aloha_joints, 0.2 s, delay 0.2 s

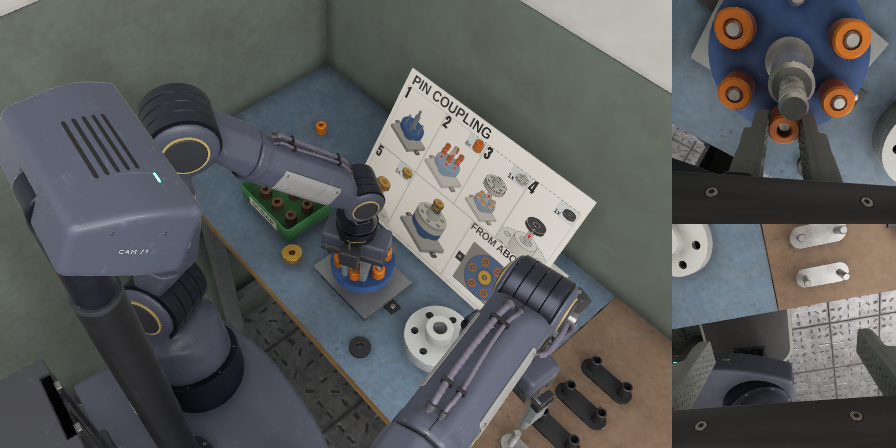R joints -10 -2 5 98 -19 89 17, 351 -230 276, 0 0 -100, 0 -100 0, 110. L joints -56 27 -41 115 -3 50 53, 374 112 88, 0 0 -100, 57 -82 0, 22. Torso joints 487. Base. Camera -32 -420 1133, 34 49 -80, 82 -57 0
[-0.971, 0.472, -0.722, 2.014, -0.044, 0.864, 0.932, 0.20, -0.177, -0.027, 0.091, 1.710, -0.334, 1.556, 0.289, 1.00, 0.487, 0.000, 0.000, 0.000]

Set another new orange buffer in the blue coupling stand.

[-0.959, 0.486, -0.715, 2.029, -0.037, 0.834, 0.926, 0.10, -0.177, -0.027, 0.091, 1.711, -0.334, 1.556, 0.289, 1.00, 0.487, 0.000, 0.000, 0.000]
